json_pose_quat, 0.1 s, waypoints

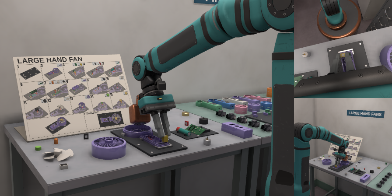R 459 211 49, -45 -19 -87, -39 92 0, 14. Camera -556 429 373, 97 -15 -20, -15 -99 2
{"arm": {"position": [0.459, 0.211, 0.049], "rotation": [0.250, 0.193, -0.948, 0.051], "gripper": 0.014}}

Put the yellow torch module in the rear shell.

{"arm": {"position": [0.460, 0.211, 0.042], "gripper": 0.008}}
